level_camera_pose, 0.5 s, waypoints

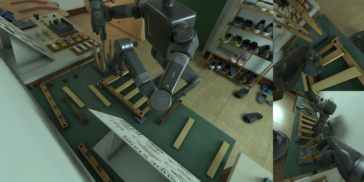R -178 433 812, 0 100 0, 28 0 -96, 34, tips 15 22 124, 24 71 125, 6 72 125, -10 40 66, -22 39 60. L -70 569 623, 17 96 -20, 73 -26 -63, 22, tips 15 -28 124, 24 -64 126, 6 -65 125, -10 -43 56, -22 -42 51. Base. Camera 635, 5 75 66, 100 -7 0
R456608453500600500528500404034t500500500i500500500m500500500r500500500l500500500 L483642406517596480573474437022t500500500i500500500m500500500r500500500l500500500 B500500500

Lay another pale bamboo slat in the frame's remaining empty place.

Ri500499500m500501500 L483643406517596480573474436007t501491498i499505499m500504499l501501501
